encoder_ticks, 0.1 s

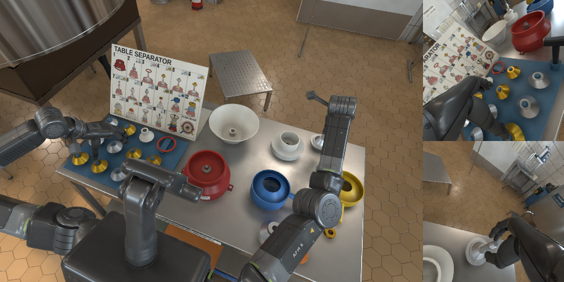R joints 114 26 -51 38 42 -81 22, 798 -365 101, 0 0 -100, 94 -34 0, 30, tips 15 24 124, 24 69 125, 7 69 125, -10 40 66, -21 39 59. L joints 71 109 -25 131 116 -63 1, 396 332 97, 0 0 -100, -87 50 0, 96, tips 15 12 123, 21 -106 124, 4 -106 125, -13 -107 122, -28 -104 102. Torso joints 71. Base. Camera 62 -188 810, 56 23 -79, 39 -92 1
3346,2343,1471,2476,2531,1124,2303,30,15,24,124,24,69,125,7,69,125,-10,40,66,-21,39,59,2852,3292,1764,3536,3367,1326,2063,96,15,12,123,21,-106,124,4,-106,125,-13,-107,122,-28,-104,102,71,0,0,2048

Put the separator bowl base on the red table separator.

3346,2342,1471,2475,2531,1125,2302,27,15,27,124,24,67,125,7,67,125,-10,40,66,-21,39,60,2851,3292,1764,3536,3366,1326,2063,96,15,12,123,21,-106,124,4,-106,125,-13,-107,122,-28,-104,102,71,0,0,2048
